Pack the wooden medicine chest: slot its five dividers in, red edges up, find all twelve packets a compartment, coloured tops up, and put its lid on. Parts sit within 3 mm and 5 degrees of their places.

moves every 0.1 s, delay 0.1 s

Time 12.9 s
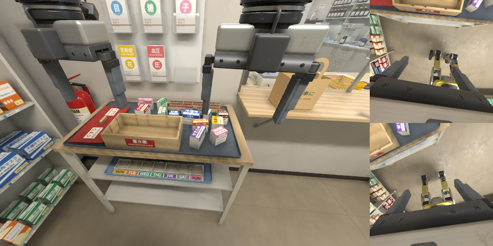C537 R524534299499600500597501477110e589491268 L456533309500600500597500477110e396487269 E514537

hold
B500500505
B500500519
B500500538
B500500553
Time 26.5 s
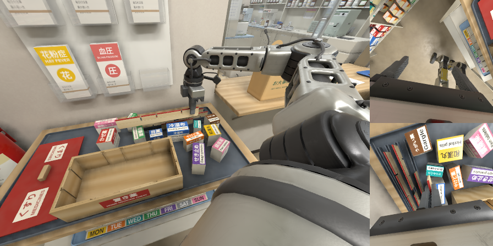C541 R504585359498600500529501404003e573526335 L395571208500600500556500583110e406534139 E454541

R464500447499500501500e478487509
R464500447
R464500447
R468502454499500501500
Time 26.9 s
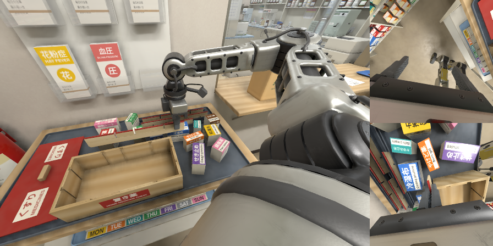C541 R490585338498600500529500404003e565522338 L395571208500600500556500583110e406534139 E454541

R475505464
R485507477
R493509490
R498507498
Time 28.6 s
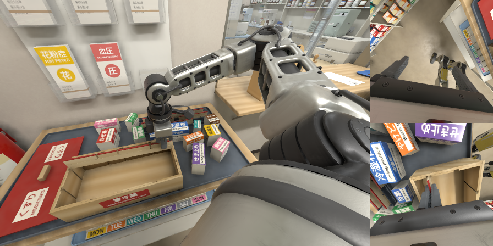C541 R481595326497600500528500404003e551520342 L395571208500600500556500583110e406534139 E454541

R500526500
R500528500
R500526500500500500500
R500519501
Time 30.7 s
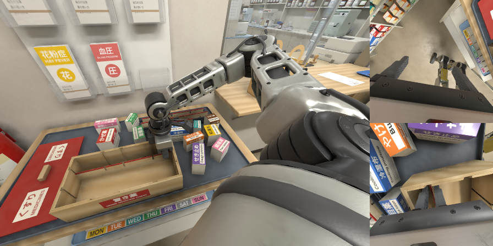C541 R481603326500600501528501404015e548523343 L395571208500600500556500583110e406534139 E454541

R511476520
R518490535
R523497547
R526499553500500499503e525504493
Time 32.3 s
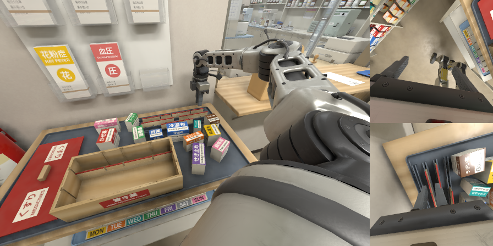C541 R518596398500600500528500404020e559527341 L395571208500600500556500583110e406534139 E454541

R499505500
R500503499500500500500
hold
hold
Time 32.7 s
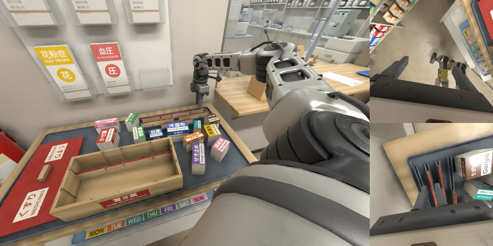C541 R518599399500600500528500404020e558528341 L395571208500600500556500583110e406534139 E454541

hold
R500510502
R501520504500499500500
R501526503
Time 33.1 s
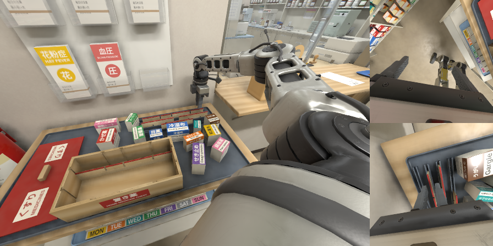C541 R518602399500600500528500404020e558529341 L395571208500600500556500583110e406534139 E454541

R500526501
R499518500
R500509500500500500481
hold
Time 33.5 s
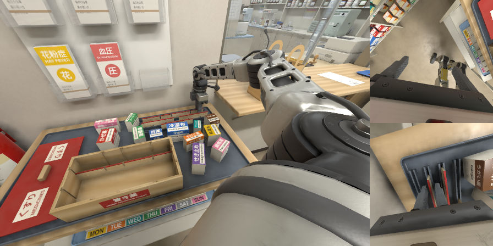C541 R518611400500600500529500404019e555533342 L395571208500600500556500583110e406534139 E454541

hold
hold
R500499500
R500490500
R500477500e505489498
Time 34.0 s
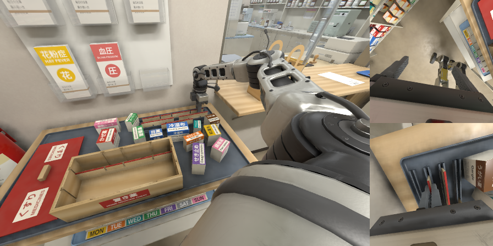C541 R518611400500600500529500404003e555533342 L395571208500600500556500583110e406534139 E454541

R500460500e509483496
R500449499e508480497
R500454499e506484497
R500467500e503491498
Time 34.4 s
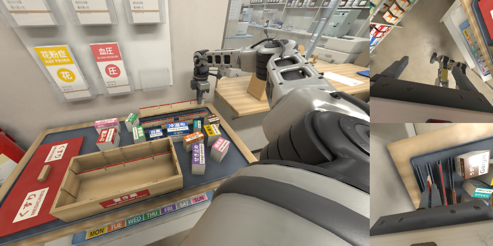C541 R518593400500600500529500404003e558527341 L395571208500600500556500583110e406534139 E454541

R500482501
R500491500
R499496500
hold
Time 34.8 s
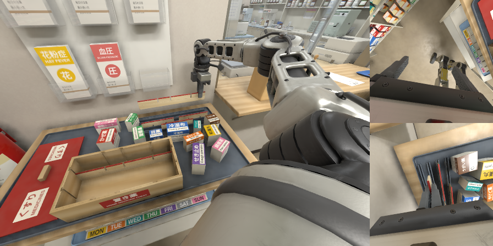C541 R518586400500600500529500404004e559524340 L395571208500600500556500583110e406535139 E454541

R500500500
hold
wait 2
R502500490
R503500478
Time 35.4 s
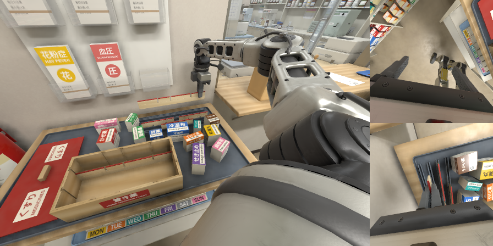C541 R518586399500600500529500404004e559524340 L395571208500600500556500583110e406535139 E454541

R500500460
R494500446
R485500441499500501500
R477500440
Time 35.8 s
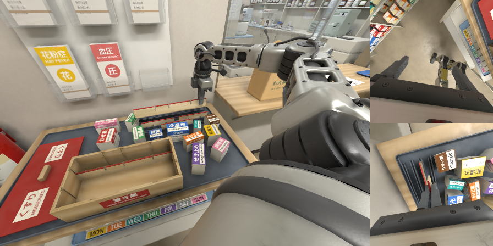C541 R517586381500600501529501404004e571526335 L395571208500600500556500583110e406535139 E454541

R474500441499500501500
R473500441
R473500440e495494502
R472500440499500501500
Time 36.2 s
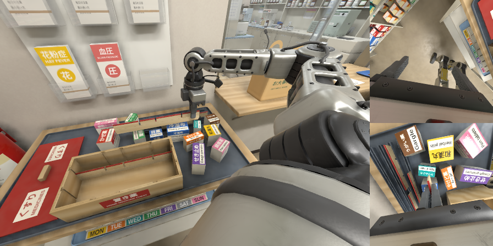C541 R506586355499600500529501404004e576528333 L395571208500600500556500583110e406534139 E454541

R472500441
R472500441
R472500441499500501500
R473501442e463483513
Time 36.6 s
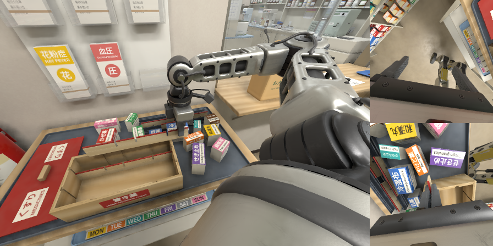C541 R495585330498600500529501404004e569523337 L395571208500600500556500583110e406534139 E454541

R478503451e460483510
R483505463
R490508479
R496509493499500501500
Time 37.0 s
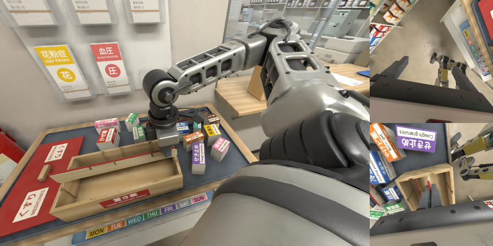C541 R486587311498600500529501404004e553517341 L395571208500600500556500583110e406534139 E454541

R499507499
R500504500
hold
hold
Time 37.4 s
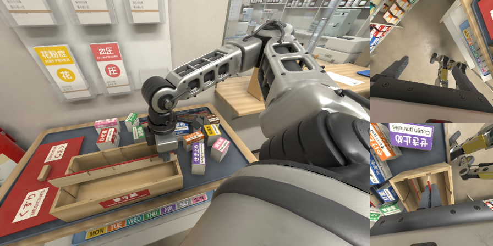C541 R486589310497600499529500404004e551518341 L395571208500600500556500583110e406534139 E454541

hold
R499506500500501500500
R499511500
R501509501
R503505501
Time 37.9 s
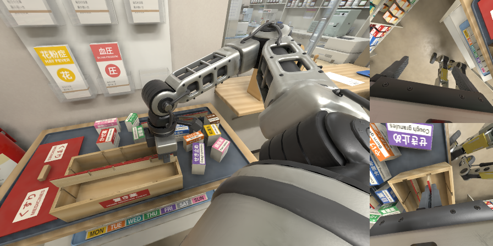C541 R486592310497600499528500404004e550519342 L395571208500600500556500583110e406534139 E454541

R502507500500500499500
R500512500501500498500
R500520500501500498500
R500526500
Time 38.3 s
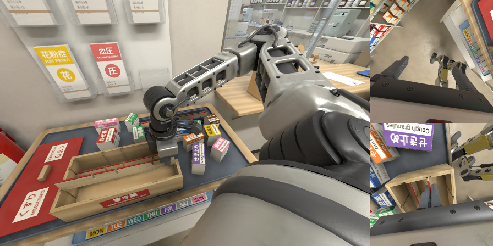C541 R486596310499600500528500404004e547521343 L395571208500600500556500583110e406534139 E454541

R500528500500500499500
R500526500e489509502
R500519500e492505501
R500511500
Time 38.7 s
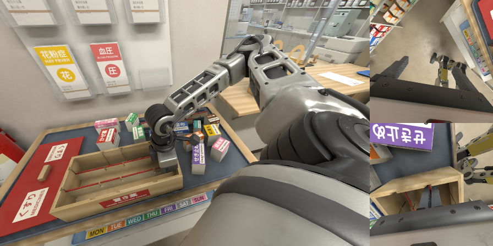C541 R486607310500600500528500404004e544525343 L395571208500600500556500583110e406534139 E454541

R500505500
hold
hold
R500500500
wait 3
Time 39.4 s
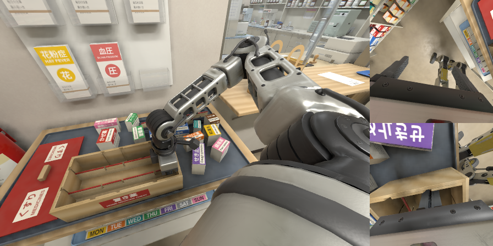C541 R486610310500600500528500404004e543526344 L395571208500600500556500583110e406534139 E454541

R500500500500500500511
hold
hold
hold
R500497500
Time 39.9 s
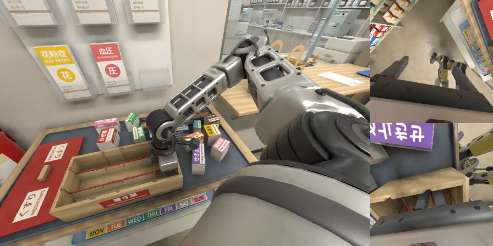C541 R486610310500600500528500404015e543526344 L395571208500600500556500583110e406534139 E454541

R500488500
R500477501
R500465502
R503464508
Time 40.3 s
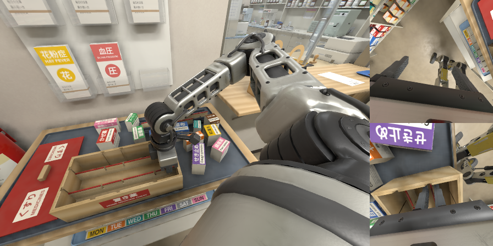C541 R486603311500600500528500404015e545524343 L395571208500600500556500583110e406534139 E454541

R507476521
R512490537
R516497550e536506492
R518500557500500500503e532505490
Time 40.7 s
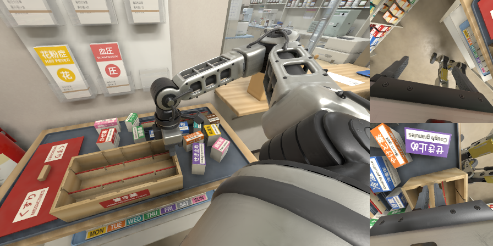C541 R490594322500600500528500404015e556522341 L395571208500600500556500583110e406534139 E454541

R519500559
R519500560
R519500560
R519501560
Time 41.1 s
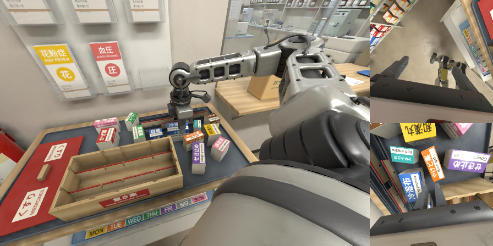C541 R499593351500600500528500404018e569525337 L395570208500600500556500583110e406534139 E454541

R518500560
R518500559
R518500559e487497506
R516502553e483494507
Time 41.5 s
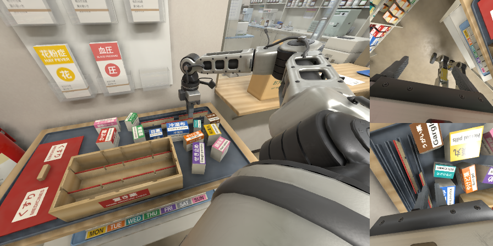C541 R506593374500600500528500404018e568526337 L395570208500600500556500583110e406534139 E454541

R512508540e485499506
R507511525
R502511511
R499509503
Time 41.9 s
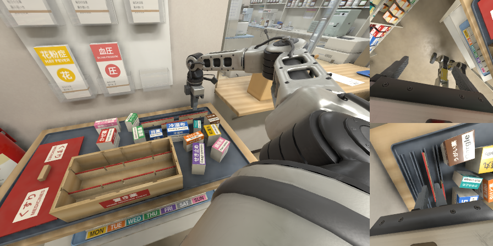C541 R511597389500600500528500404018e562526339 L395571208500600500556500583110e406534139 E454541

R499506500
R500503500500500500500
hold
hold
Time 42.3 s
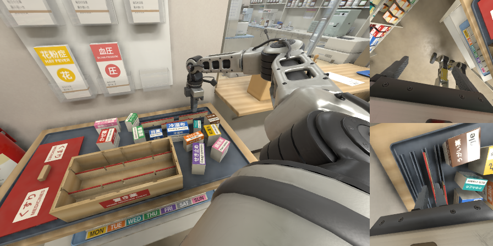C541 R511599389500600500528500404018e561526340 L395571208500600500556500583110e406534139 E454541

R500509500
R501519500
R501524500
R501524499500499500500
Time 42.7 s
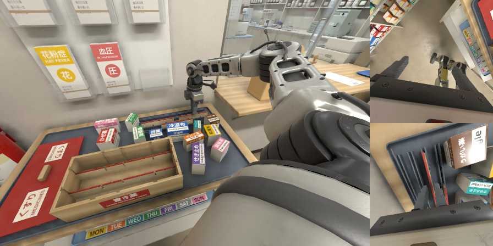C541 R511604389500600500528500404018e560528340 L395571208500600500556500583110e406534139 E454541

R500517499
R500508500500500500483
hold
hold
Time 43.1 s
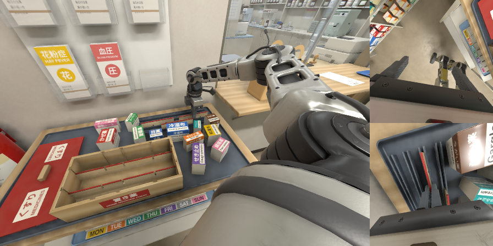C541 R511610389500600500529500404003e559530341 L395571208500600500556500583110e406534139 E454541

hold
R500499500
R500490500
R500477499
R499461497
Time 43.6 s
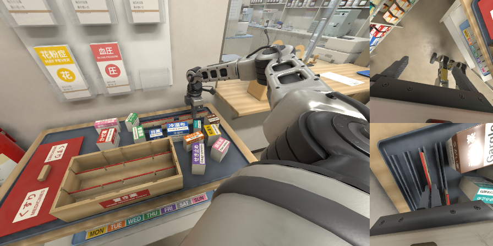C541 R511609389500600500529500404003e559529341 L395571208500600500556500583110e406534139 E454541

R497450493500498500500
R489451480499491500500e509484495
R482461466499482500500
R476477454499473500500
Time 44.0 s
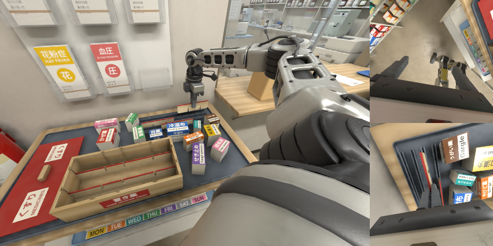C541 R509590385500600500534500406003e564524339 L395571208500600500556500583110e406534139 E454541

R473491447498468500500
R473498446497466500500
R474500447497465501500
R474501449498464501500e490493503
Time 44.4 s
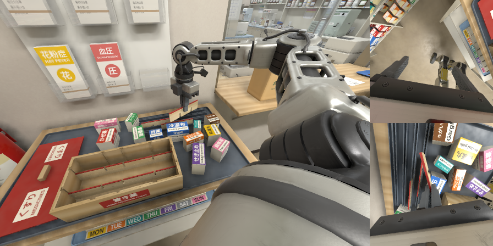C541 R498583363500600498572499430003e565522338 L395571208500600500556500583110e406534139 E454541

R474501450498464501500
R474500450498464501500
R473500448497465501500
R472500445497466501500
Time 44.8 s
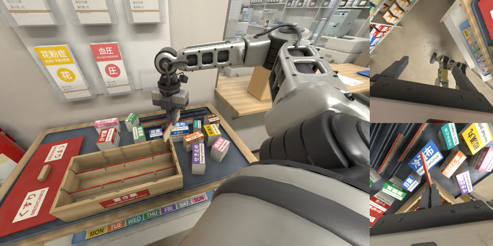C541 R487583341500600496597499478003e558519340 L395571208500600500556500583110e406534139 E454541

R472501445498469501500e461489505
R476503453499477501500e463490503
R482505464499485501500e469494501
R489507480499493500500
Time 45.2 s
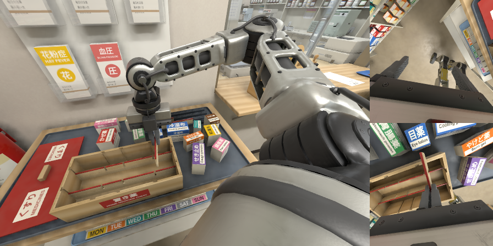C541 R476584318502600494597499522003e543516342 L395571208500600500556500583110e406534139 E454541

R496509492499498500500
R499507499
R500504501
hold
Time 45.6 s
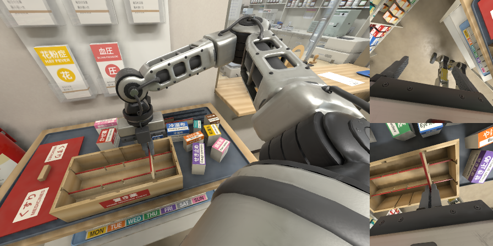C541 R473587313502600493596500529003e537516342 L395571208500600500556500583110e406534139 E454541

hold
hold
R500505500501500500500
R501510501
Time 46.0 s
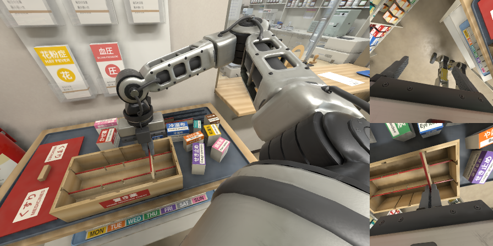C541 R473588313502600494596500528003e537516342 L395571208500600500556500583110e406534139 E454541

R500510502
R499506503
R500508501503500501500
R501514500506500502500
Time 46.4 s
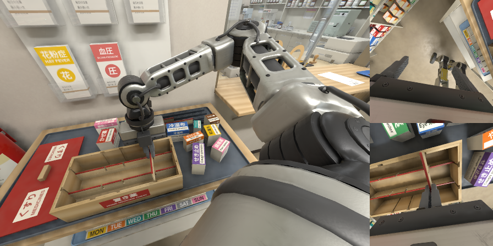C541 R473592314502600496596500529003e536518343 L395571208500600500556500583110e406534139 E454541

R501521499505500502500
R501524499
R501523500
R500519500
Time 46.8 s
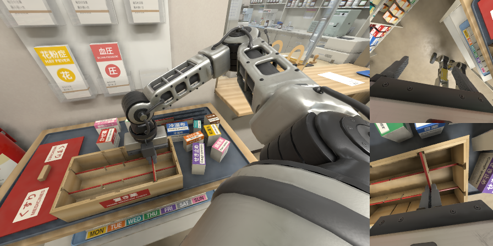C541 R473600313500600500596500529003e535521343 L395571208500600500556500583110e406534139 E454541

R500517500
R500515500
R500512500e496503500
R500508500
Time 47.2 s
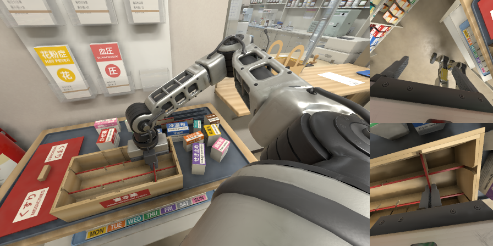C541 R473607313500600500596500529003e533524344 L395571208500600500556500583110e406534139 E454541

hold
R500501500
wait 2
R500501500500500500512
hold
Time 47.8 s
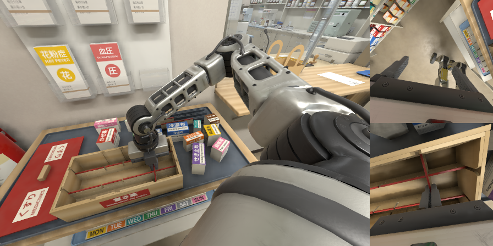C541 R473608313500600500596500529003e532524344 L395571208500600500556500583110e406534139 E454541

hold
hold
R500494500
R500484500
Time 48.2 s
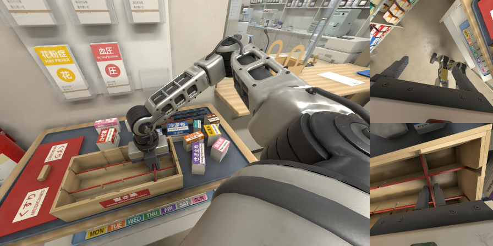C541 R473609313500600500596500529015e532525343 L395571208500600500556500583110e406534139 E454541

R502473506500503500500
R505464517501509500500
R509468530500518500500
R512482541500528500500e531496498
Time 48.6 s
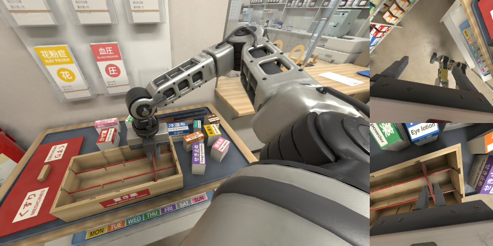C541 R475595320499600501599500515015e541520343 L395571208500600500556500583110e406534139 E454541

R513494546500534500500e527501498
R513499544500536500500e520501497
R512500541500536499503
R511500540500536500500
